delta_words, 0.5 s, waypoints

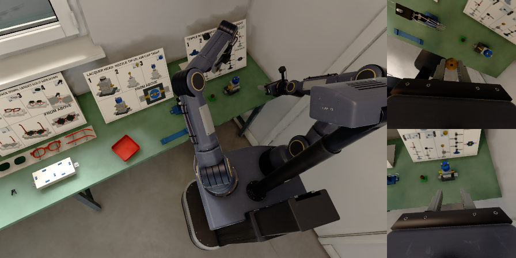R 486 983 767, -31 75 59, 89 0 46, 41. L 210 882 772, 0 100 1, 66 -1 75, 26. Base. Camera 1949, 10 89 45, 99 -11 0

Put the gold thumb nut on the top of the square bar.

L left 69 down 1 near 16 ccw 22 close 26 B500500500
